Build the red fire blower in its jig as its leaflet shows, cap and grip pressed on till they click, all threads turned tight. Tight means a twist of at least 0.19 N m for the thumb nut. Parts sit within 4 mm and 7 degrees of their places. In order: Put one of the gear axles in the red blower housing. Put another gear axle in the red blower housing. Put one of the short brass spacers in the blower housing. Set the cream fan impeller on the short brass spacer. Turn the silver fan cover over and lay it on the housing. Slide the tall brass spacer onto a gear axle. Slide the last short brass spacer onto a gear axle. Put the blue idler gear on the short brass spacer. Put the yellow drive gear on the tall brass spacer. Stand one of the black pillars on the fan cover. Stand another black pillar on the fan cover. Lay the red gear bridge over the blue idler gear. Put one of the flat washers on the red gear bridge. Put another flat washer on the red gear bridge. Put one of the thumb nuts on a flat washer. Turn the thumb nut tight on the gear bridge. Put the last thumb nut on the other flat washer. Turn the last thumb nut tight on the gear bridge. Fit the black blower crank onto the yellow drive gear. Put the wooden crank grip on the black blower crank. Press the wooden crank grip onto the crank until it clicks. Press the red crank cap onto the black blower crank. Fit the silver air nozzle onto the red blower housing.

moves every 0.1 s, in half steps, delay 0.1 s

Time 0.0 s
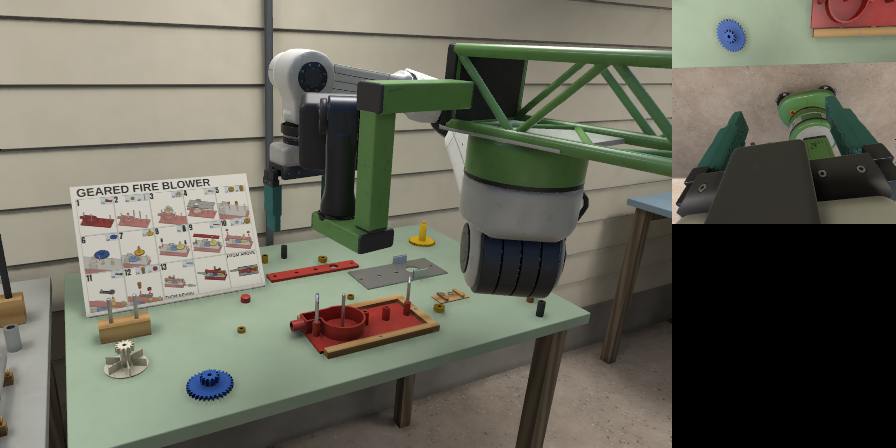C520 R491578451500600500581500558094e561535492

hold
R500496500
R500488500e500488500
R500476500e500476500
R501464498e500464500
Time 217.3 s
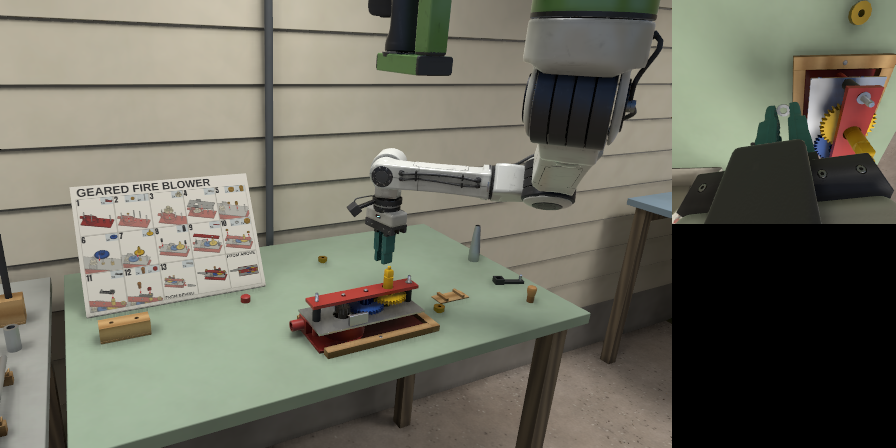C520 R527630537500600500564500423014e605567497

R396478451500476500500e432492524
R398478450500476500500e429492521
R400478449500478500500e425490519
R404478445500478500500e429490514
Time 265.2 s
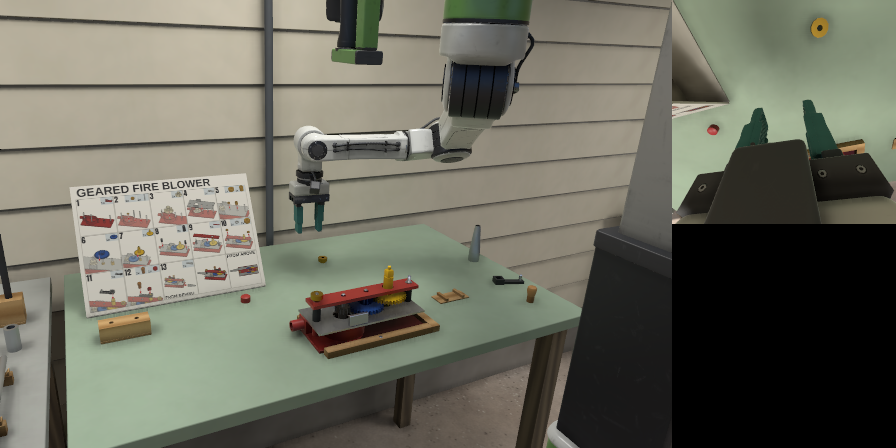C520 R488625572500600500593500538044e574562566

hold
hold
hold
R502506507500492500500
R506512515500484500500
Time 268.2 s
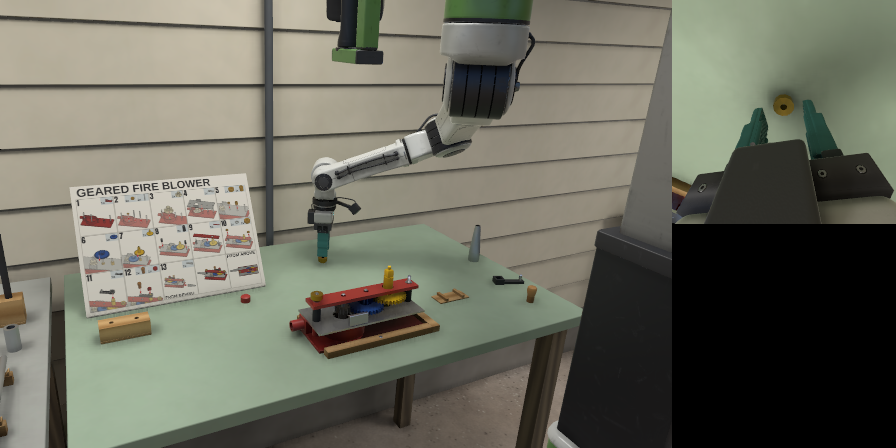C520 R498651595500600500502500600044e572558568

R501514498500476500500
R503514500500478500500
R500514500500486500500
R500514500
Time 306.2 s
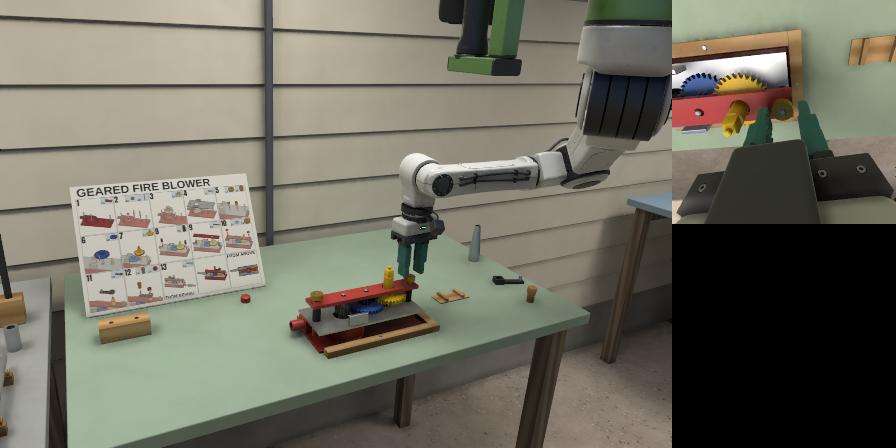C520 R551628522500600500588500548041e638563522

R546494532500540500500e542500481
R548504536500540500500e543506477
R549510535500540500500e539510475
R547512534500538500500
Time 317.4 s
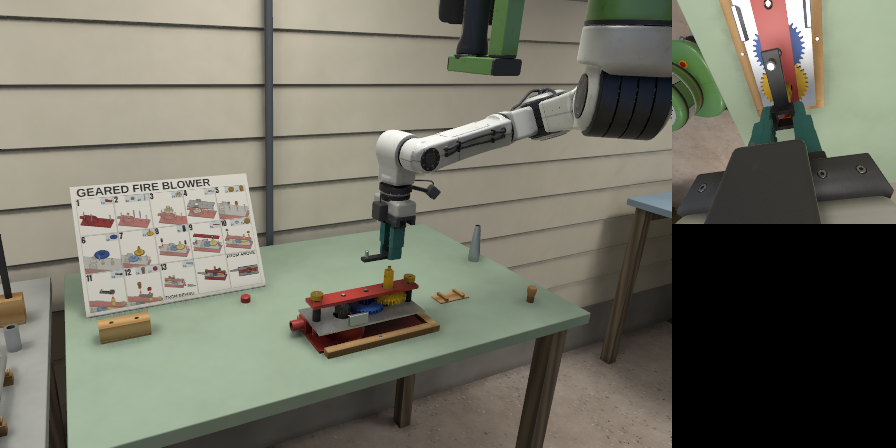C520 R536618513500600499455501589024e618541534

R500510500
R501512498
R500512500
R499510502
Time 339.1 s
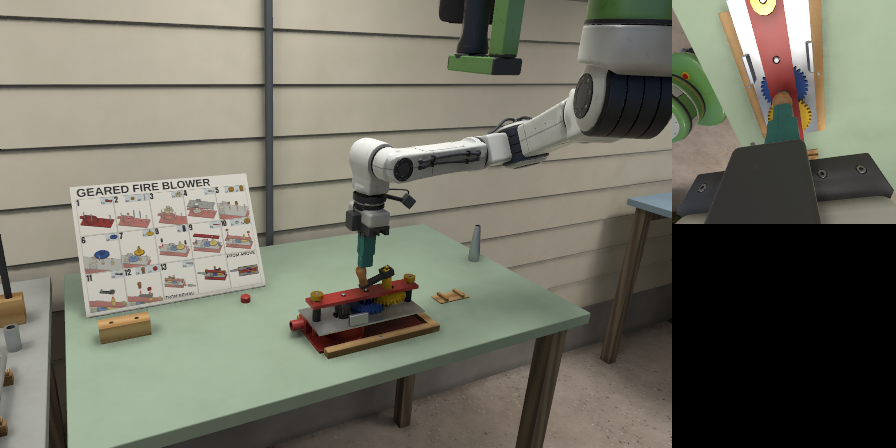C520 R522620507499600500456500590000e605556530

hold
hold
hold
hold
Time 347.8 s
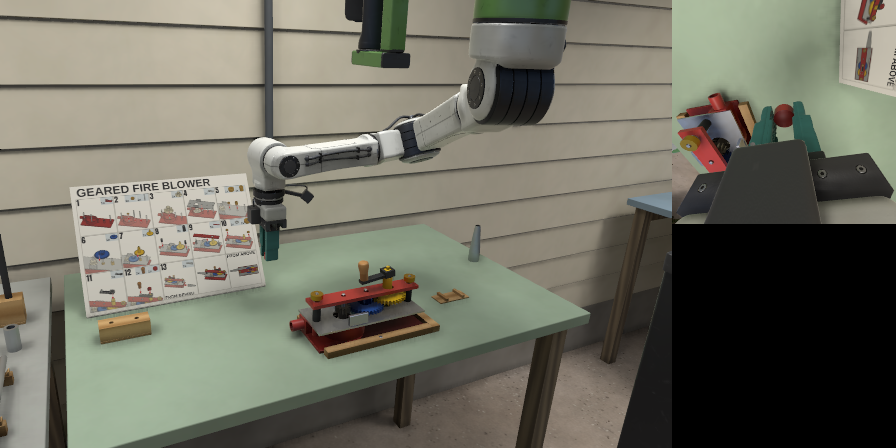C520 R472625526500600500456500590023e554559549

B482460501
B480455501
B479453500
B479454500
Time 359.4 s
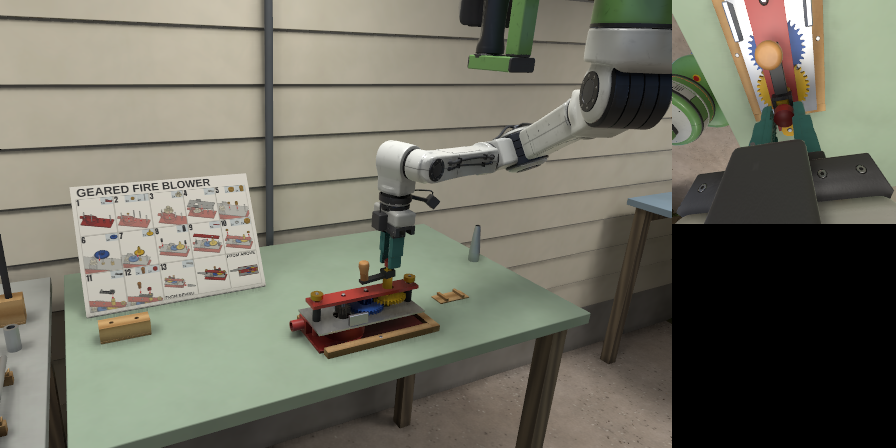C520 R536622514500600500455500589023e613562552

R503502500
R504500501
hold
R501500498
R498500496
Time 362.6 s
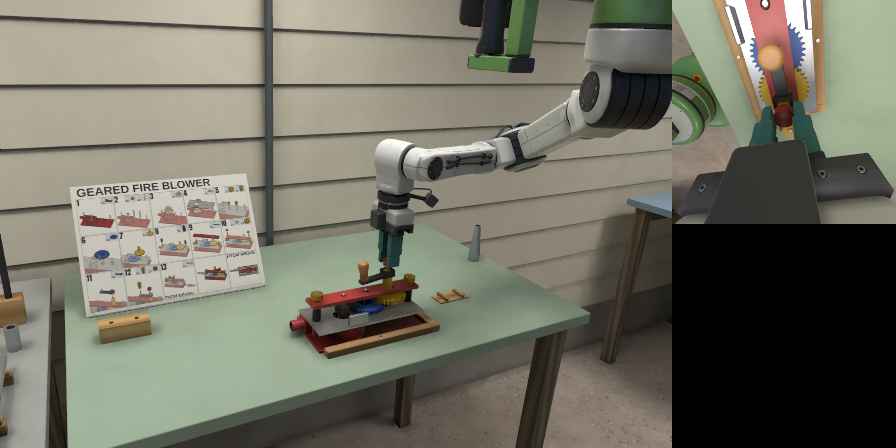C520 R535621513500600500455500589023e612562552

R500506500
R500506500
R500506500
R500506500
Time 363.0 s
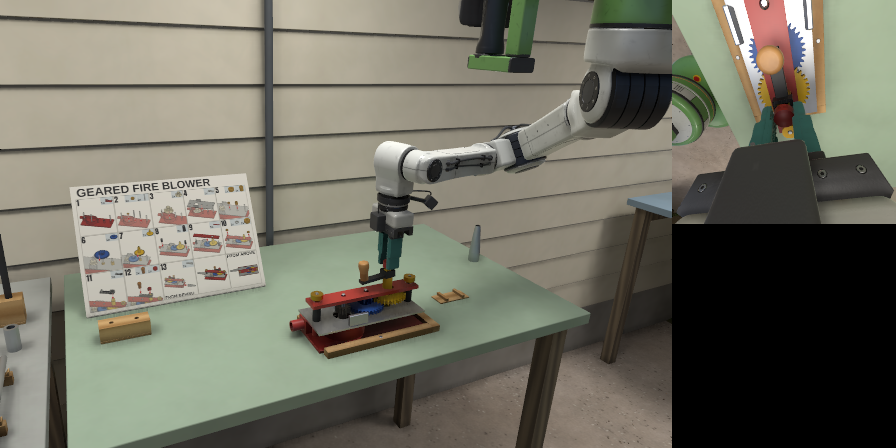C520 R535623513500600500455500589023e612563551

hold
R501500498
hold
hold
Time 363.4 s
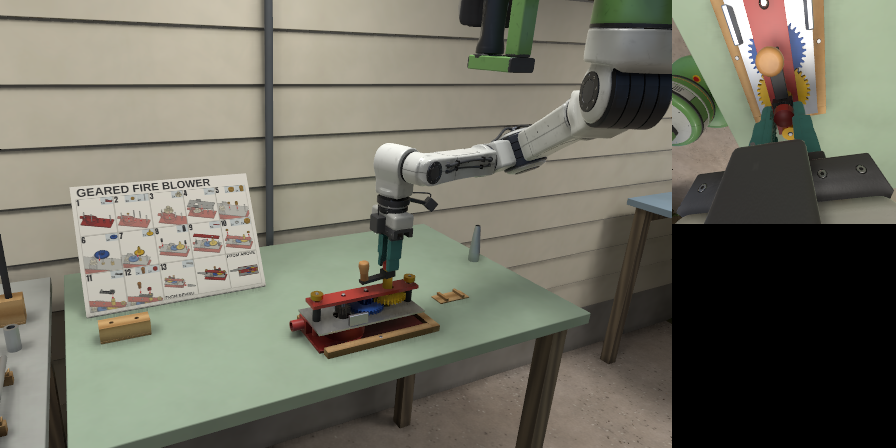C520 R535623513500600500455500589023e612563551

R500502500
R500506500
R500508500
R500510500
R500512500
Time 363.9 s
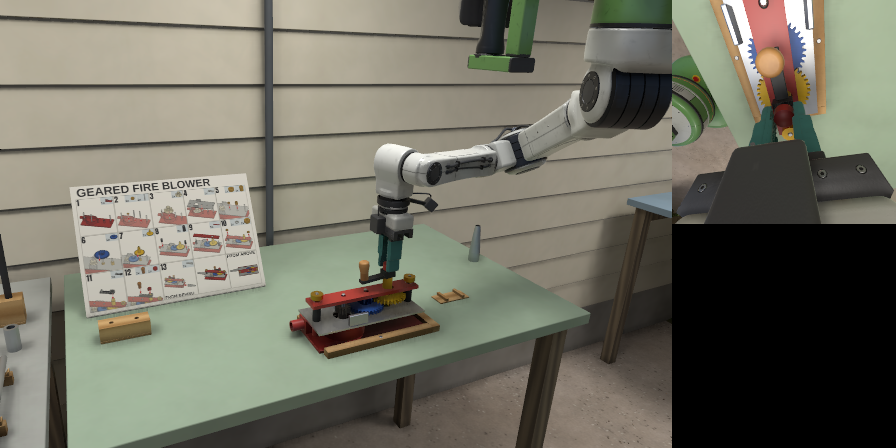C520 R535624513500600500455500589023e612564551

R501514498
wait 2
R500510500
R500506500
R504502501
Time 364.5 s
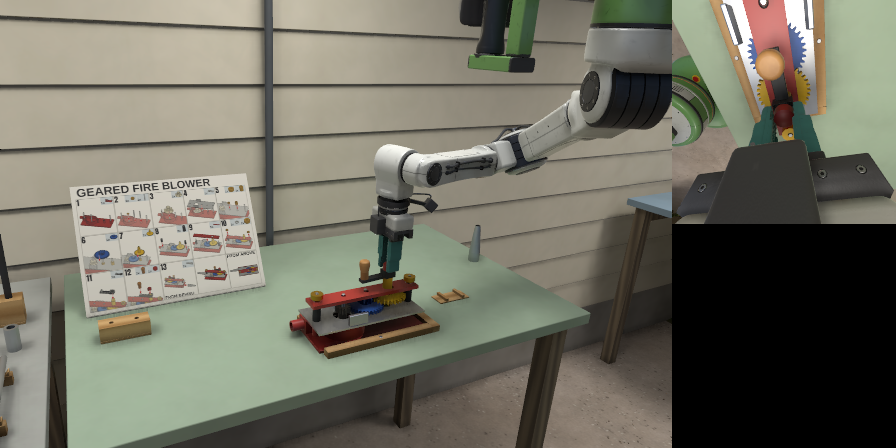C520 R535624513500600500455500589023e612564551

R507498500
R506496502
R503494502
hold
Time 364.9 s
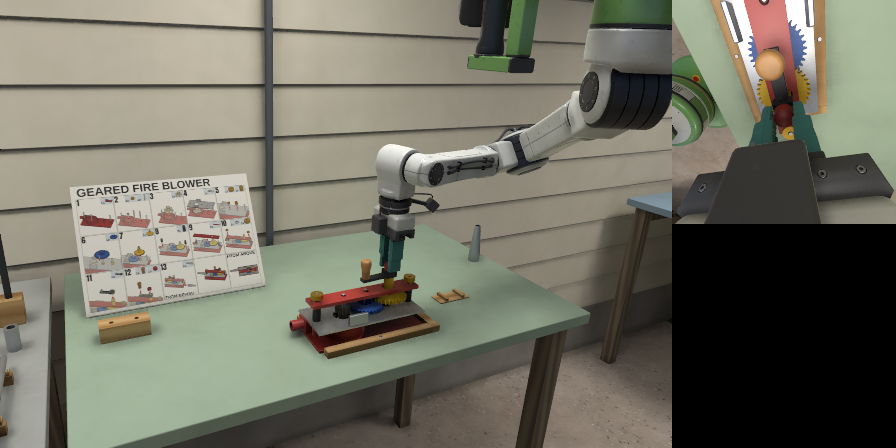C520 R536624514500600500455500589023e614564551

hold
R500502500
R500506500
hold
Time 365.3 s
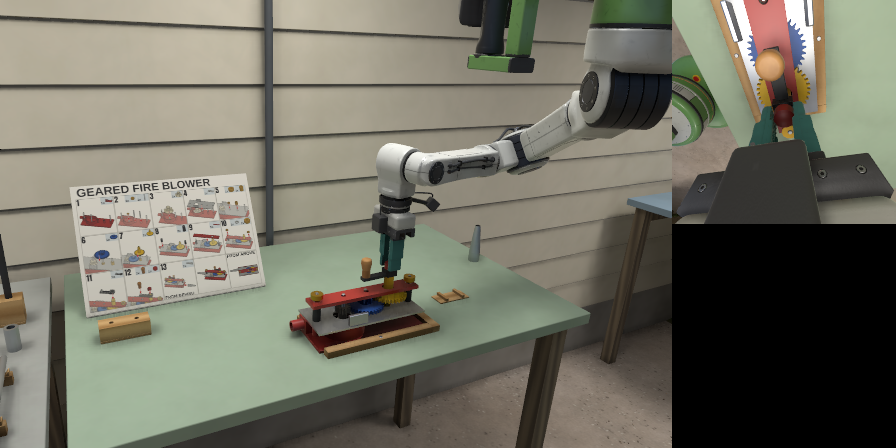C520 R536624514500600500455500589023e614564551

hold
R501502498500500500510
R501502498500500500508
hold
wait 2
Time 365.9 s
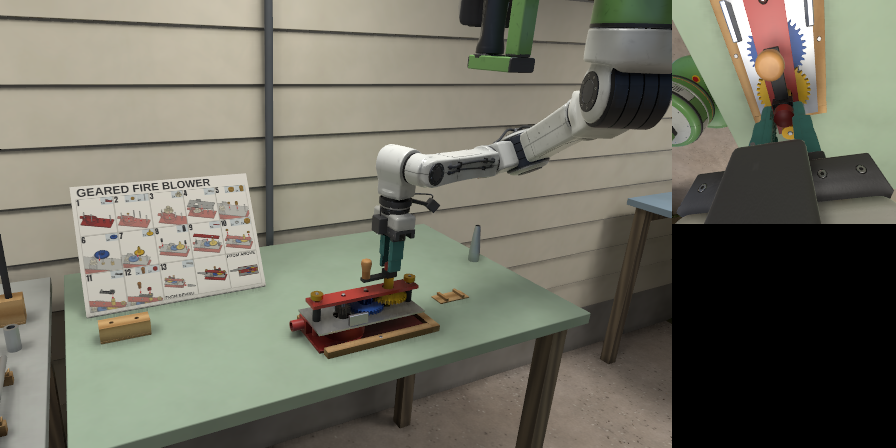C520 R536624514500600500455500589028e614564551

R500500500
hold
hold
R500484500e498486506
R505470504500500500519
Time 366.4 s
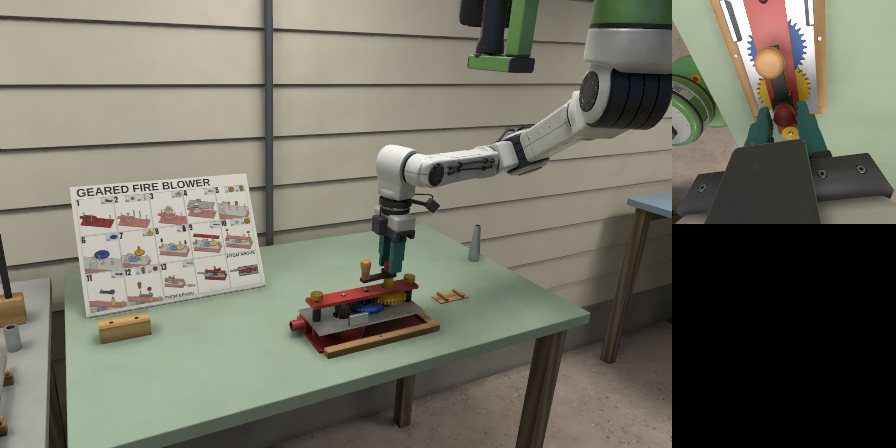C520 R536623514500600500455500589031e614563551

R529464525
R557470551
R575480567
R578492569
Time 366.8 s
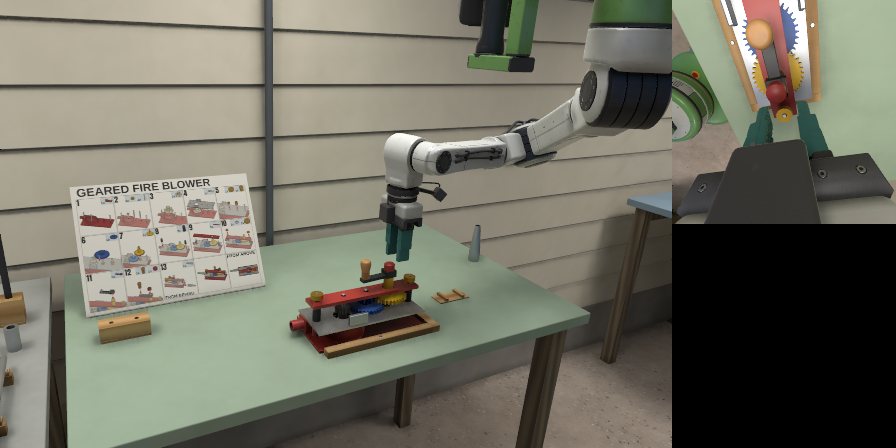C520 R544618521499600500455500589041e627558554

R579498571
R578498569e594470491
R565498557
R547498541
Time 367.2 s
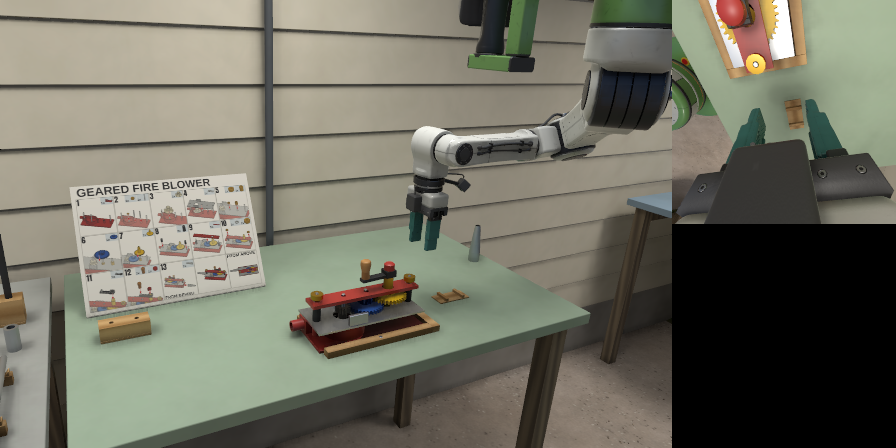C520 R562617537499600500455500589050e646552552

R524498521
hold
hold
hold
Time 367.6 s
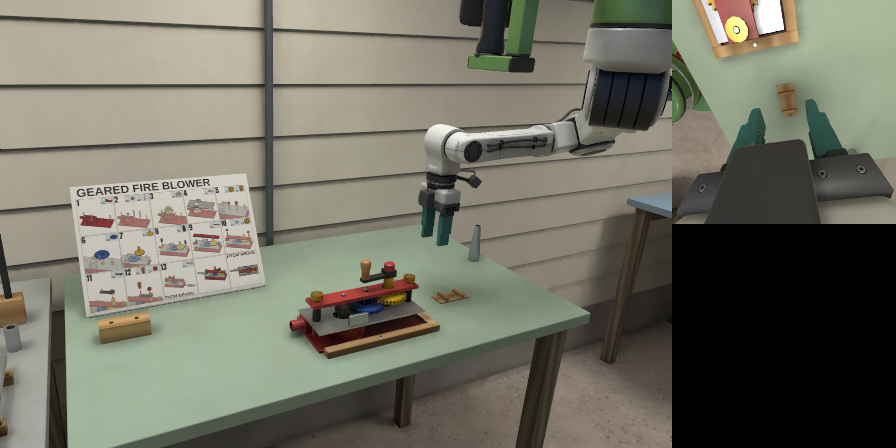C520 R565617539500600500455500589050e650551551

B502500500
B508498500
B515496500
B522495500
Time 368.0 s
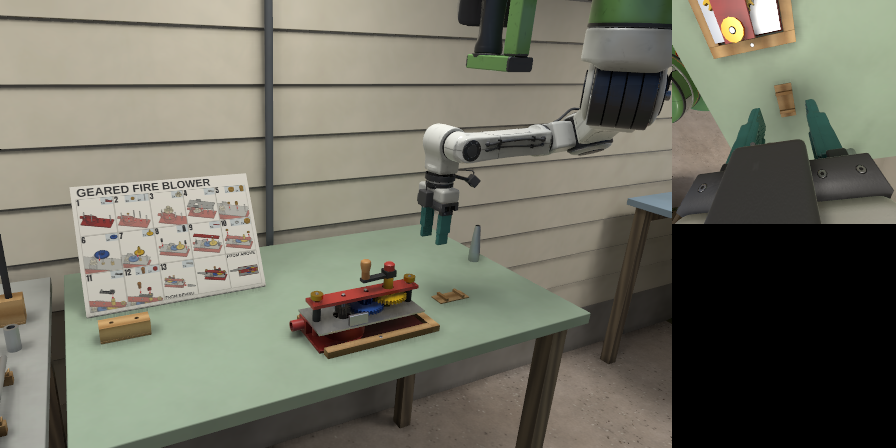C520 R564617543500600500455500589050e649551555

B528494500
B532493500
B534492500
B533493500
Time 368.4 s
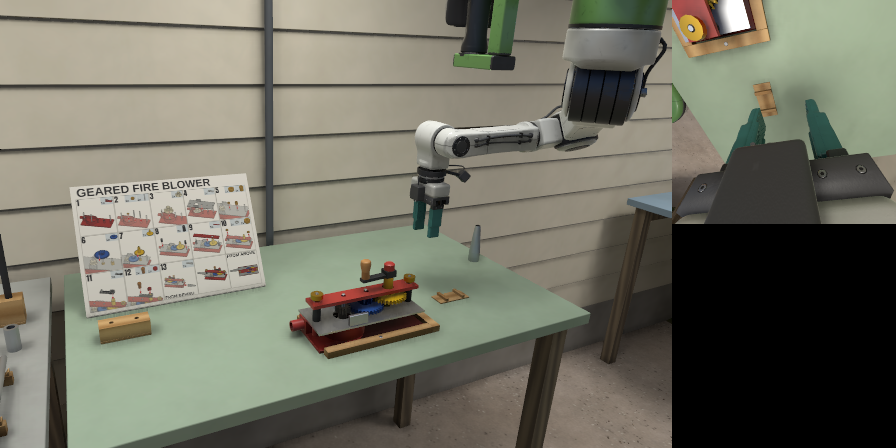C520 R561617556500600500455500589050e646551568

B529494501
B524494500
B518495500
B511498500
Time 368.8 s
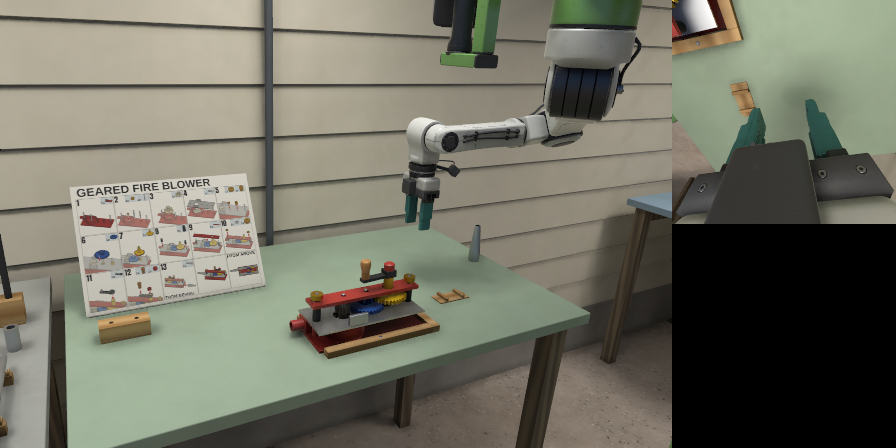C520 R558617567500600500455500589050e643551579

hold
hold
hold
hold
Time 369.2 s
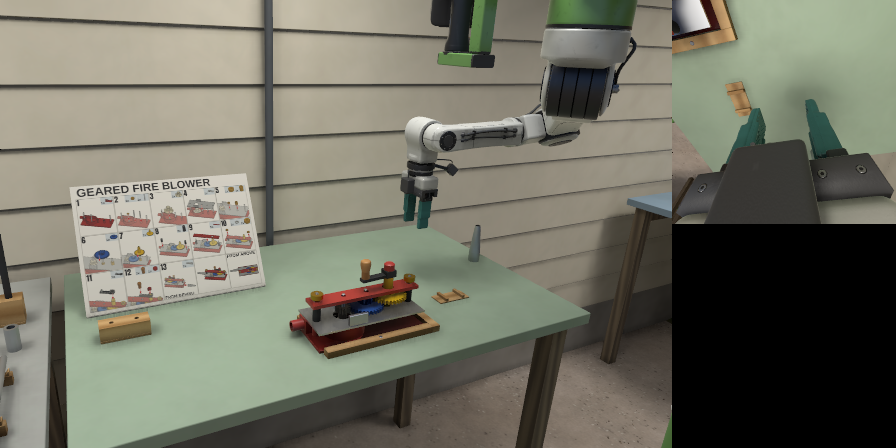C520 R557617568500600500455500589050e642551580

R516502512498500506500
R537504528494500511500
R557506544491500518500
R568506552489500522500
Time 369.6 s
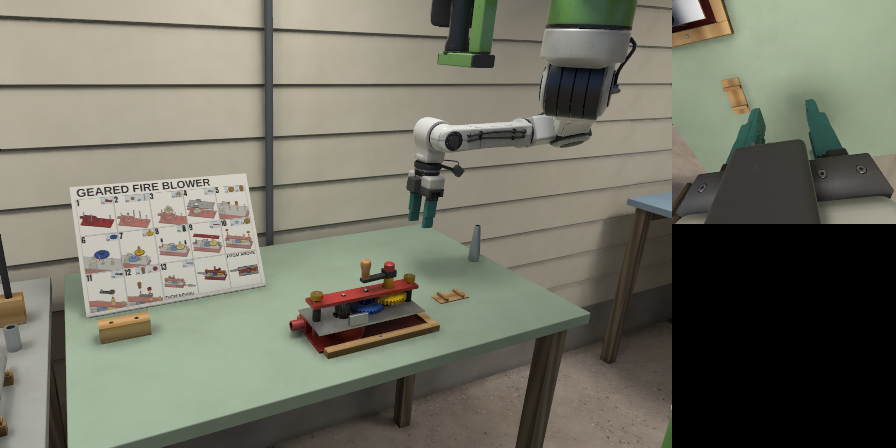C520 R564618573492600496455500589050e654551575

R575508557487500523500
R574506559489500524500
R574506559489500524500
R575506557489500524500
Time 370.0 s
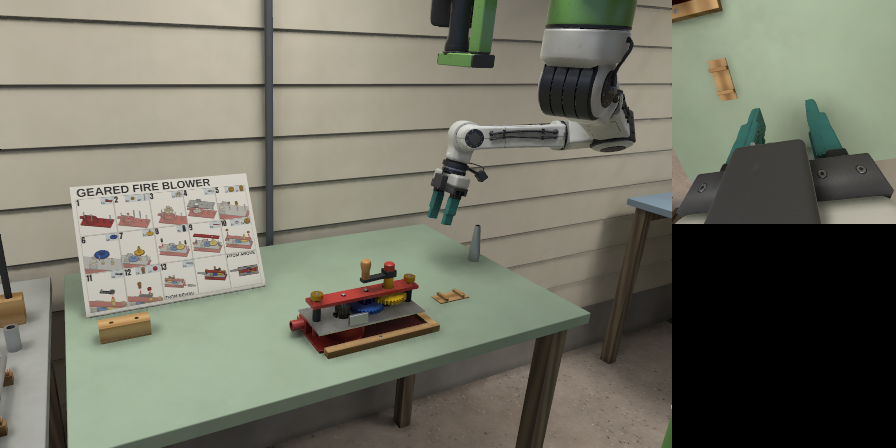C520 R579619585475596488455500589050e673551561

R575508557489500524500
R575508557487500523500
R575510557487500523500
R573518556490500523500e511514478
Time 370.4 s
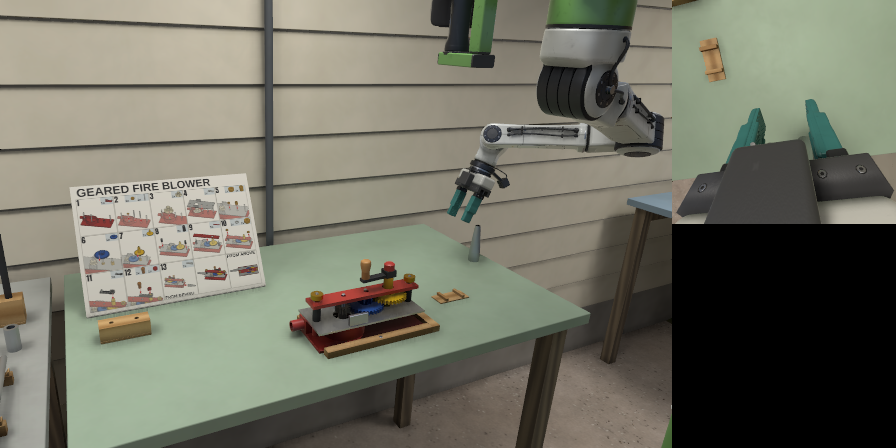C520 R595621597459589479455500590050e681552552

R568532552490500523500e500522487
R559548548487500523500
R542568534487500523500
R527580521490500523500
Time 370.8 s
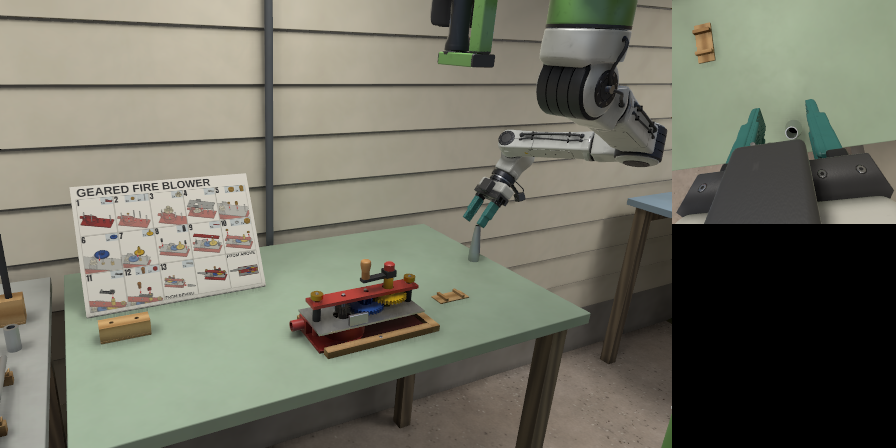C520 R607631607444578472456500590050e679560551

R514574508491500518500
R503556502495500514500e469534511
R500530500e485514506
hold
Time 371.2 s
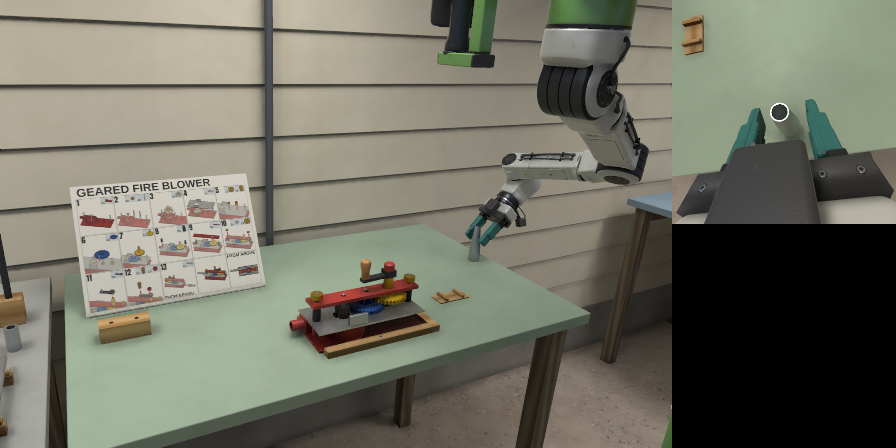C520 R609643608436570468455500590050e672568552

hold
hold
R502518501
R502538504
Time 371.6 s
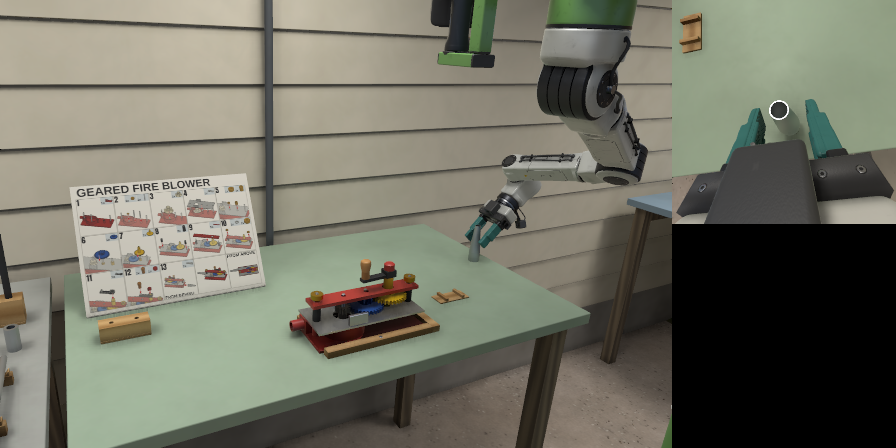C520 R609644608437571469456500590050e672568552

R500548503
R500544500
R501532498
R500518500
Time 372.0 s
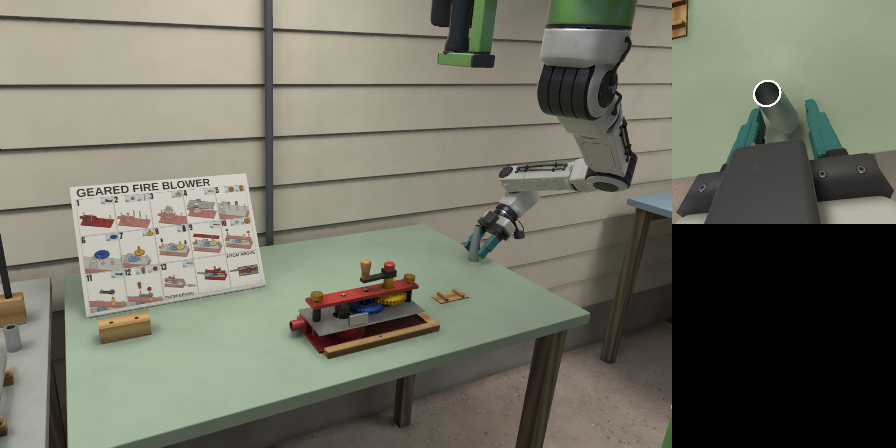C520 R609653609436571469455500590050e667573553

hold
R500502500
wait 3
R500500500500500500470
hold
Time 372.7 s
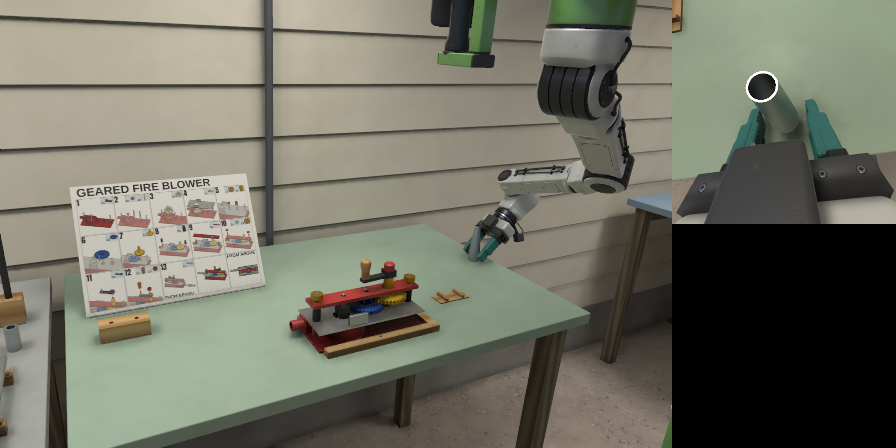C520 R609654609437571469456500590050e666573553

hold
hold
hold
hold
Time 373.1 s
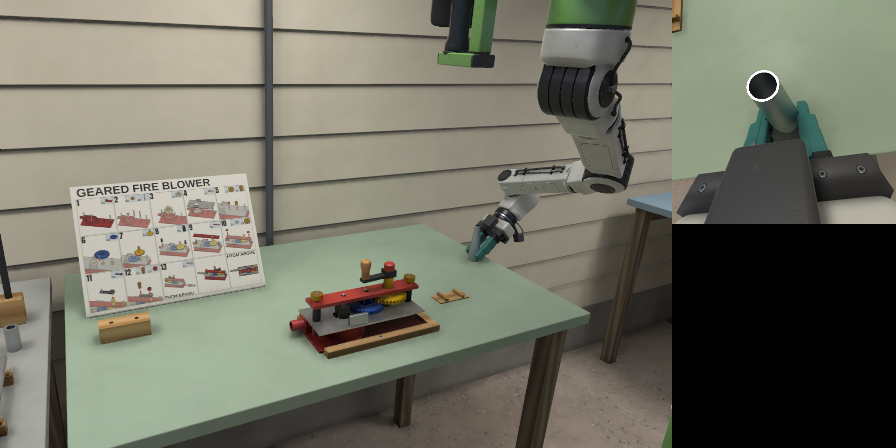C520 R609654609437571469456500590031e666573553

R500498500
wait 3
R498484499
R494466495e520482497
R472448484e530476493
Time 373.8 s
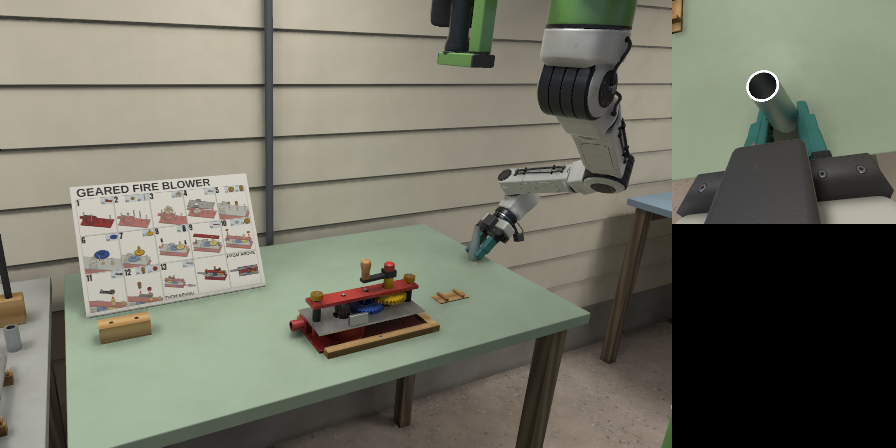C520 R609651608437571469456500590031e668572553

R448438473
R429436464
R425440460
R423442459e511486498
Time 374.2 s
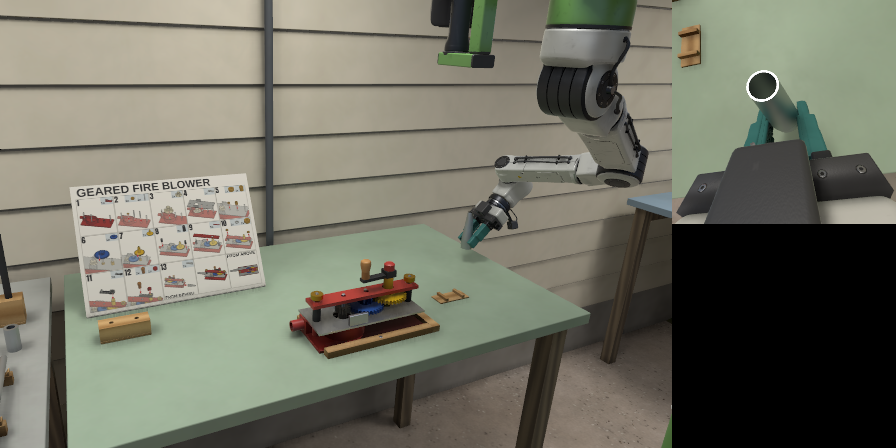C520 R598640603437571469456500590031e674568550

R423444459e508484506
R423444459e503486510
R423444459e499488512
R425442460499500502500
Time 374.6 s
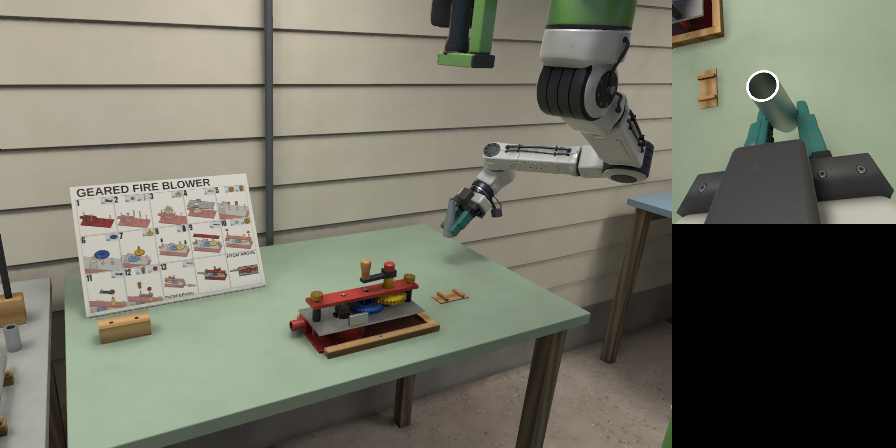C520 R579627593437571469456500590031e675565551

R425444460
R422444461
R426446461
R439456468e482488527
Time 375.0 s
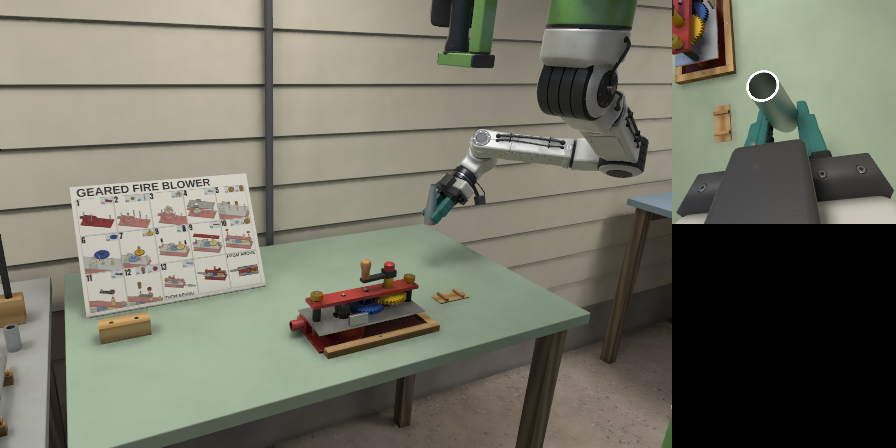C520 R564615585437571469455500590031e672563556

R455468476
R477482487
R492492494
hold
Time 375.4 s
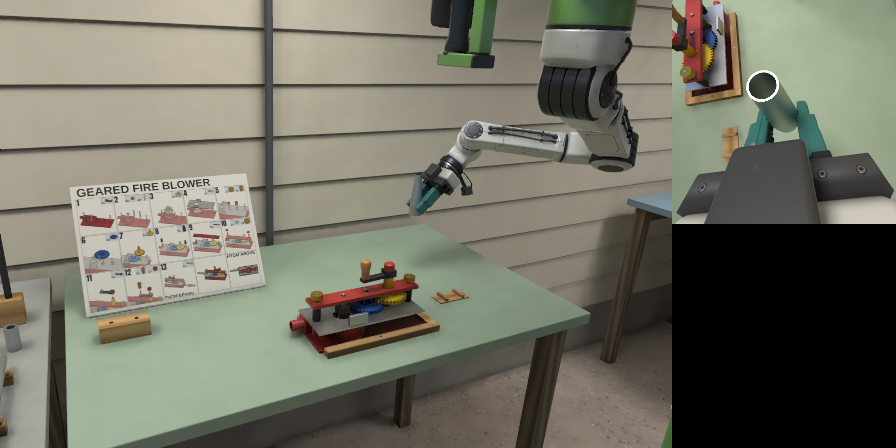C520 R558611581437571468455500590031e670562559

hold
hold
B499501500
B498505500
B495511500
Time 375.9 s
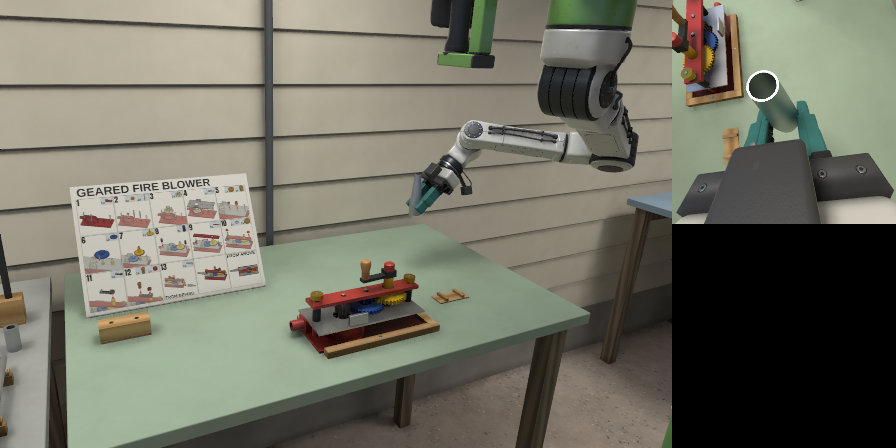C520 R557611581437571468455500590031e669562558

B492517500
B490522499
B488527499
B486532500
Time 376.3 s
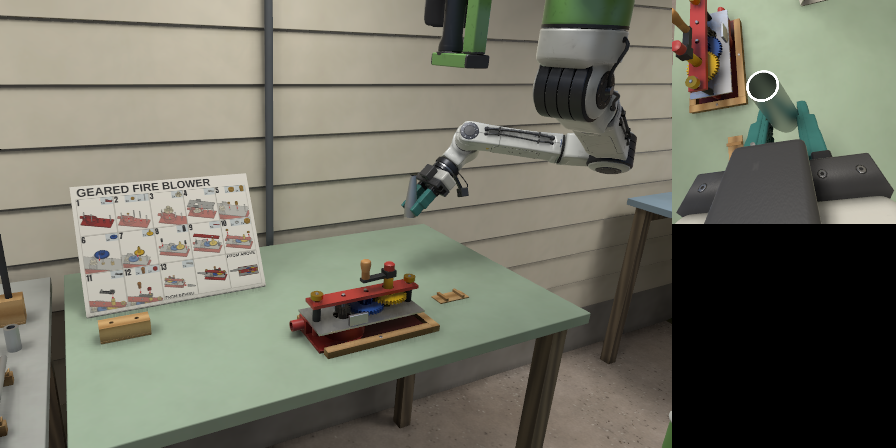C520 R552611574436571468456500590031e663562550

B483537500
B481541499
B480544499
B479546500
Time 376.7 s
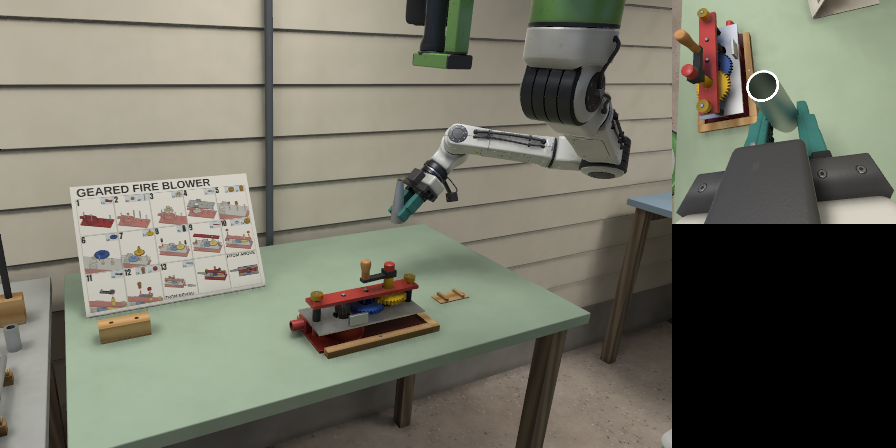C520 R541611560436571469456500590031e651562535

B478548500
B478550499
B477551499
B477551499
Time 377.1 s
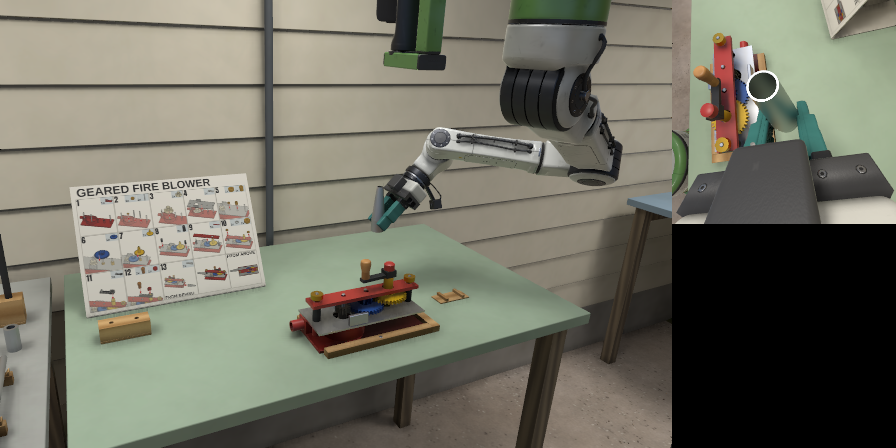C520 R524611540436571469456500590031e637562516

B477551499
B478549499
B479547500
B480545500
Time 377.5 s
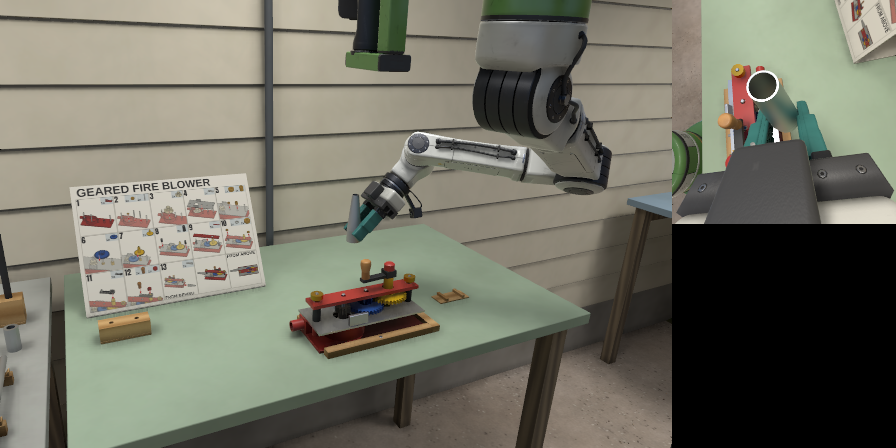C520 R511611523436571469456500590031e622562498

B481542499
B483538499
B485533500
B487529500
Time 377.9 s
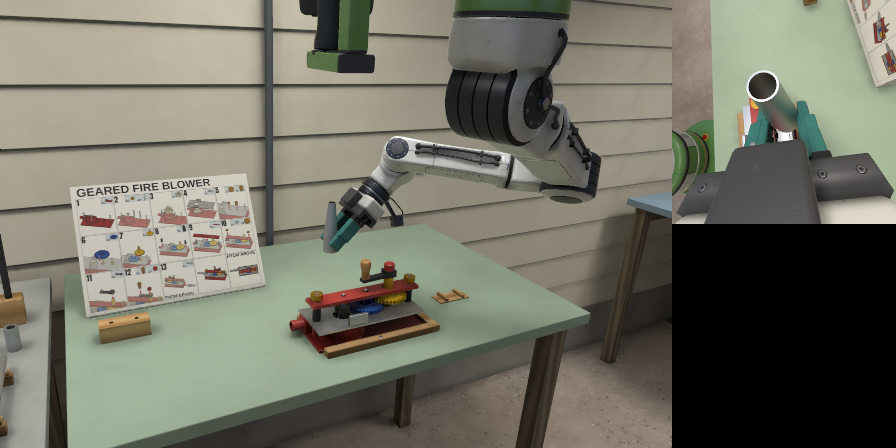C520 R498611507436571469456500590031e610562484

B489524500
B492518499
B494513500
B497507500
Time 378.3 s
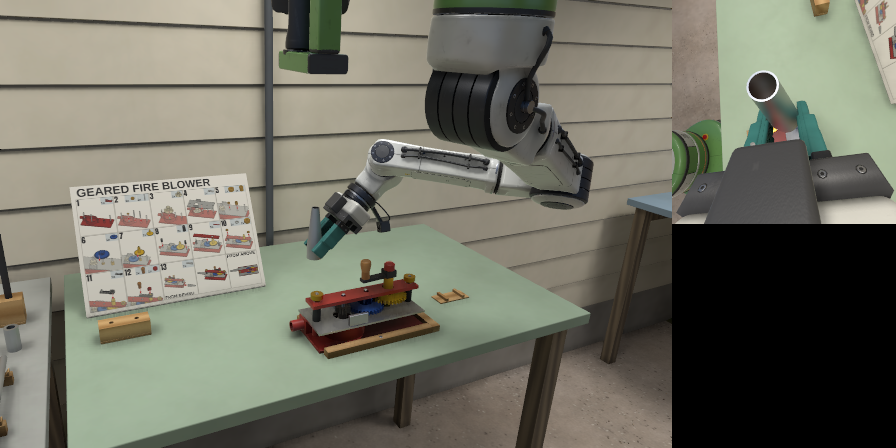C520 R492611500436571469456500590031e605562476

hold
hold
hold
hold
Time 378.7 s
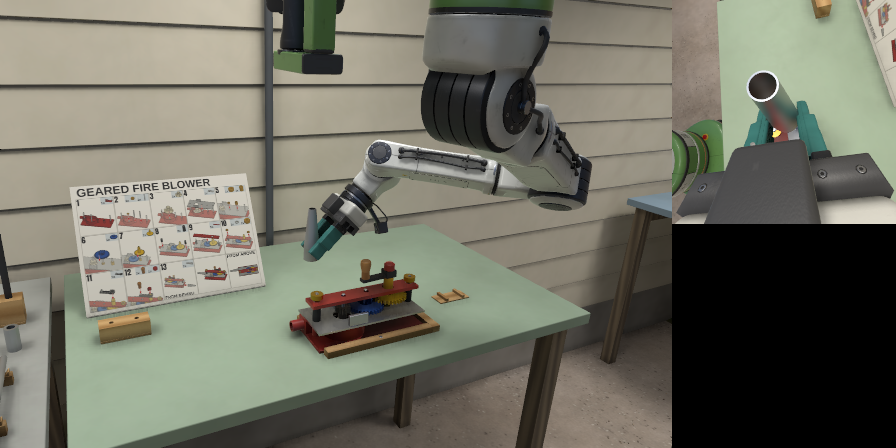C520 R492611500436571469456500590031e604562476

R497508498503500492500
R491518496508500483500
R486528492512500474500
R484536491516500469500
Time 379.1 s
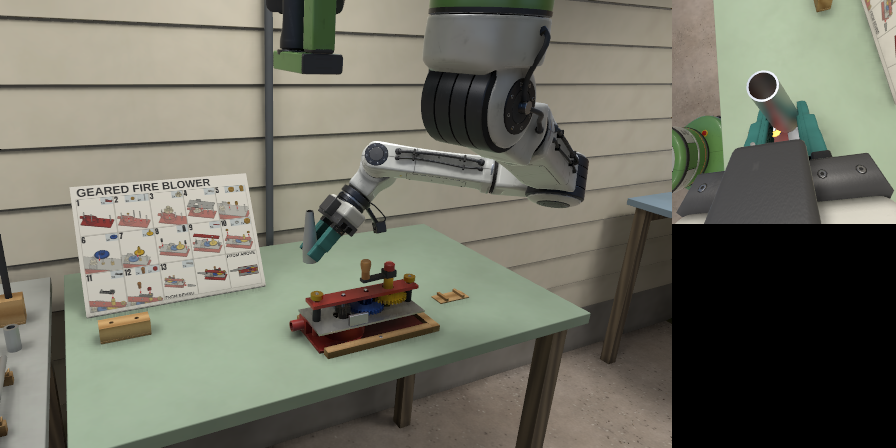C520 R491613499442576472456500590031e601560480

R483538489518500466500
R483538489519500465500
R484538491518500463500
R484536491517500465500
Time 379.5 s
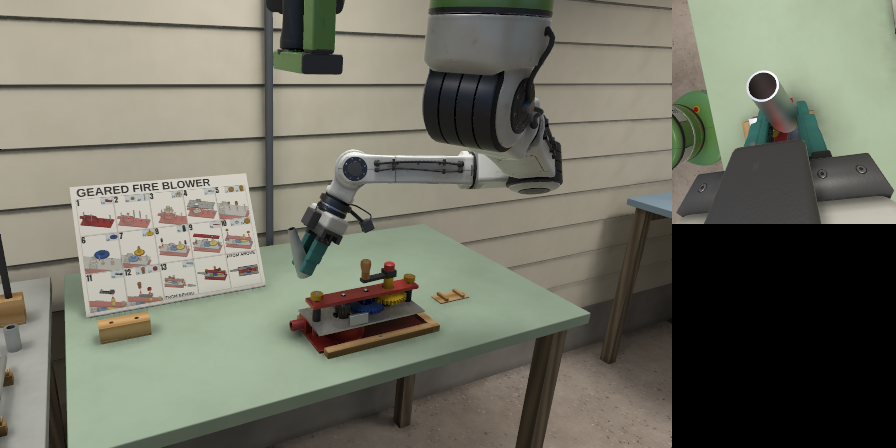C520 R487621497463591482456500590031e590557489

R483536492517500465500
R484534491517498465500
R484534491518498466500
R484534491518500466500
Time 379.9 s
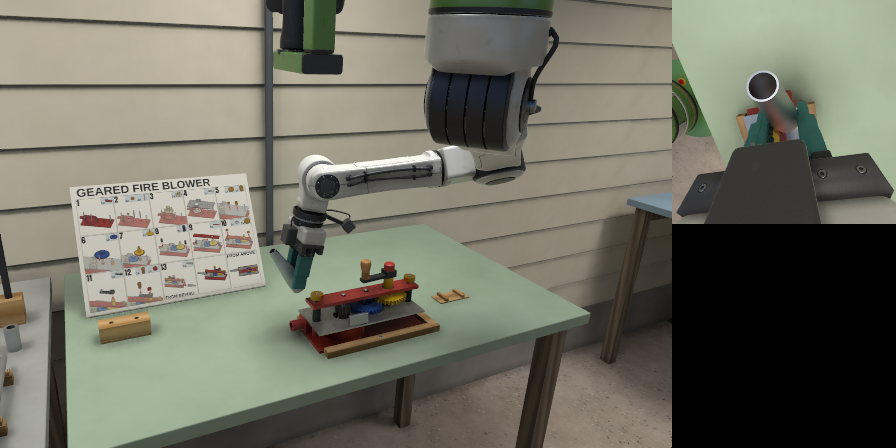C520 R484629495488599494455500590031e573556497

R484534491517500465500
R486532492517500465500e397498520
R486532492517500465500e396498514
R486532492518500466500
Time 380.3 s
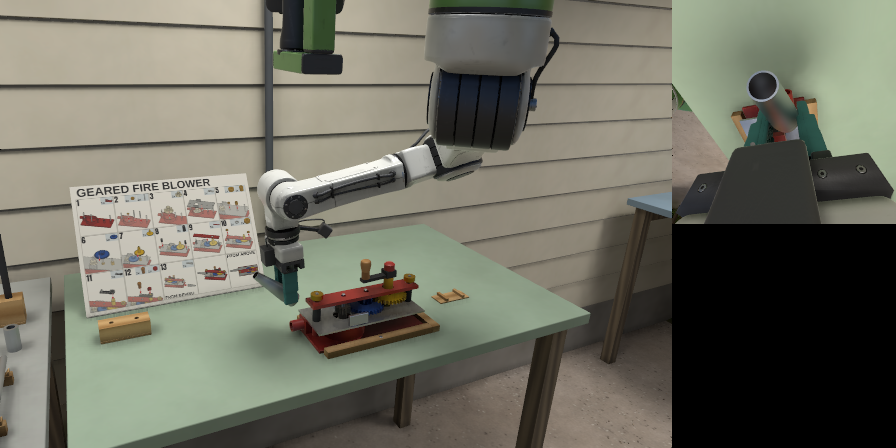C520 R481636494513599507455500590031e552556501

R486532492518500466500
R489532492517500465500
R489534494517500465500
R489534494517498465500
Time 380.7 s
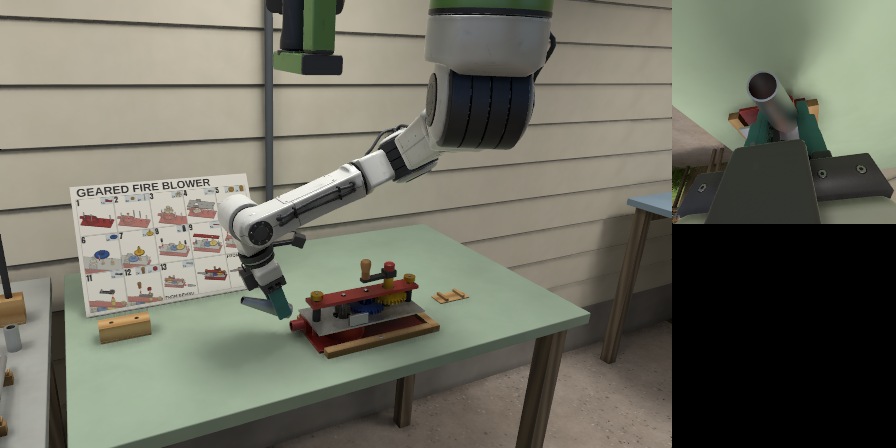C520 R478643492537591519456500590031e531559499

R494534495517498465500
R497532498518500466500
R500528497513500472500
R501520498510498480500
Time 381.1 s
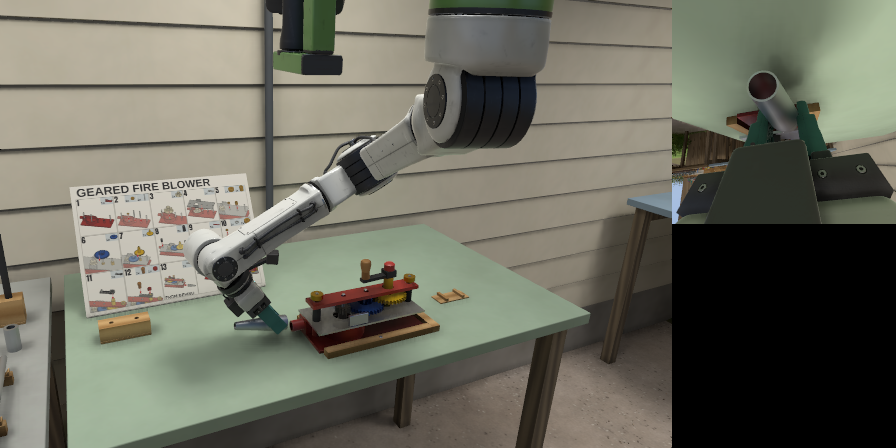C520 R477651491559576529455500589031e514564491

hold
R500502500502500497500
hold
hold
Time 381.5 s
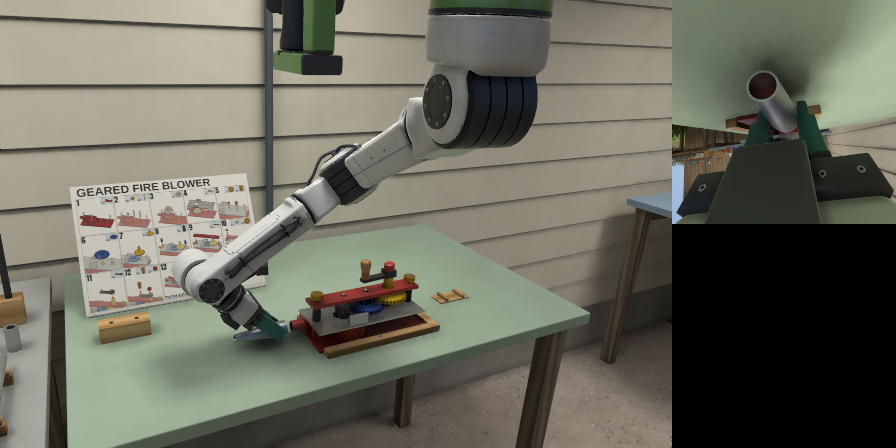C520 R477653491563570532455500589031e511566489

hold
R505500504
R510500507
R512498507e507492508
